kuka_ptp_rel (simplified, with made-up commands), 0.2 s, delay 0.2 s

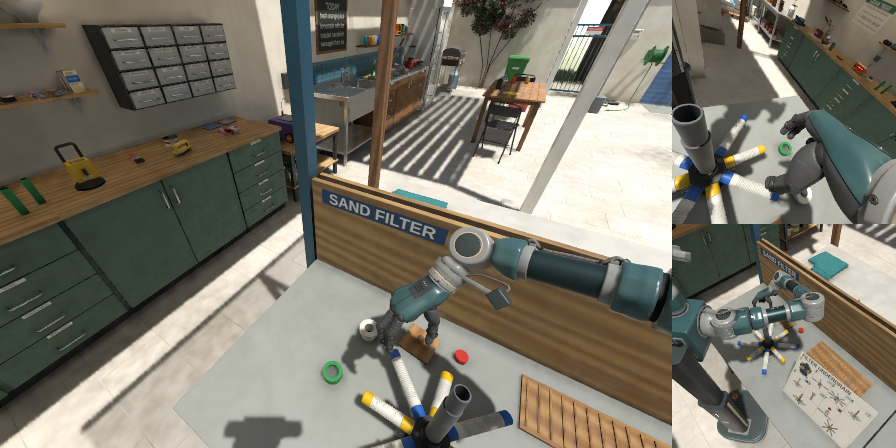R joints 89 70 -105 107 128 -65 -65, 395 -200 258, -22 4 -97, -1 100 5, 70, tips 15 4 124, 23 88 126, 6 88 125, -10 40 66, -22 39 60. Torso joints 893. Base. Camera 140 -18 768, 78 -11 -61, -14 -99 0

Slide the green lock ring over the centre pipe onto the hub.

PTP_REL {A1 -5.49, A2 -7.09, A3 0.32, A4 -6.49, A5 1.75, A6 5.44, A7 4.11}
GRIP(68.5)
